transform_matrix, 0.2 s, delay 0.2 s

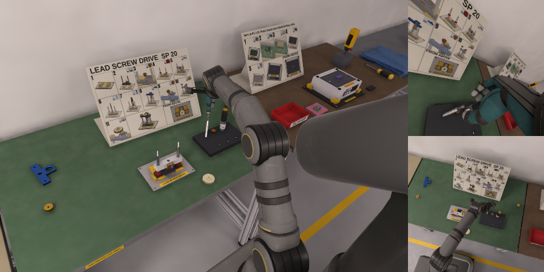R 603 -209 164, 0 0 -100, 71 -71 0, 34, tips 13 16 105, 18 63 106, 4 62 106. Base. Camera -50 362 788, 57 -49 -66, -59 -80 9
matrix: 0.707 0.707 0.000 0.603 0.707 -0.707 0.003 -0.209 0.002 -0.003 -1.000 0.164; gripper: 0.034; thumb: 0.013 0.016 0.105; index: 0.018 0.063 0.106; middle: 0.004 0.062 0.106
base: 0.000 0.000 0.000

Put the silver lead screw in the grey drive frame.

gripper: 0.081; thumb: 0.012 -0.010 0.103; index: 0.020 0.089 0.105; middle: 0.005 0.089 0.106
